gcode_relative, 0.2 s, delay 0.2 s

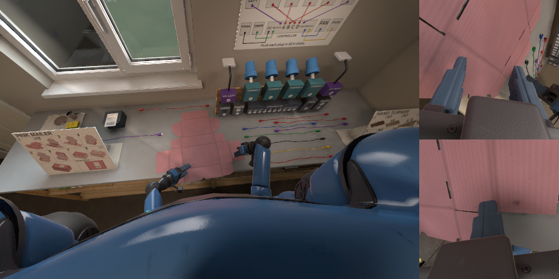R 406 -234 63, 17 41 -89, 8 -91 -40, 0. L 360 86 63, 49 -66 -56, 33 -46 83, 54. Base. Camera 94 -11 886, 47 -8 -88, -16 -99 0

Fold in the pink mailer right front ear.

T1 G91 G1 X-15.3 Y0.9 Z1.6 A2.6 B-0.6 C0.4 S1.0
T2 G91 G1 X-22.3 Y-15.0 Z-1.4 A-5.9 B-1.4 C3.2 S66.8
